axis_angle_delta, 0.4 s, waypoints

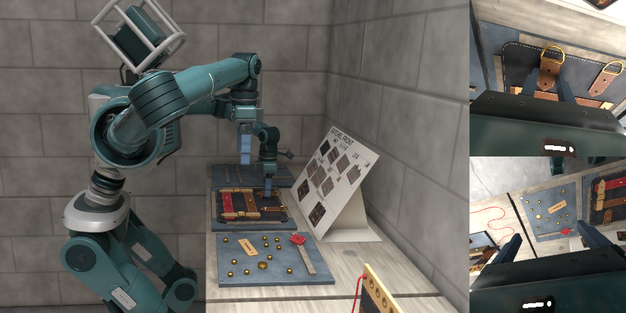R 333 -250 284, 0 0 -100, 0 100 0, 110. L 462 162 27, 0 0 -100, 0 -100 0, 35. Base. Camera 244 -1192 539, 7 96 -27, 100 -7 2

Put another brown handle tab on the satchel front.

left position: 0.0 0.0 -1.0; gripper: 2.5
base: 0.0 0.0 0.0
